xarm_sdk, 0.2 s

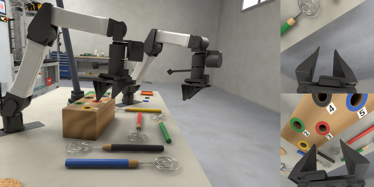R 272 -47 130, 1 -7 -100, -8 99 -7, 75. L 434 301 109, 4 -1 -100, -2 100 -1, 46. Camera 835 -511 298, -63 75 -20, 76 65 5
right.set_servo_cartesian([271.8, -47.4, 129.7, -176.1, 0.5, -175.1])
right.set_gripper_position(850)
left.set_servo_cartesian([433.5, 301.3, 109.0, -179.2, 2.4, -178.9])
left.set_gripper_position(521)

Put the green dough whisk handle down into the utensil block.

right.set_servo_cartesian([285.6, -58.5, 136.8, -176.6, 0.8, -175.6])
left.set_servo_cartesian([427.2, 298.9, 105.0, -178.5, 3.4, -181.6])
left.set_gripper_position(523)
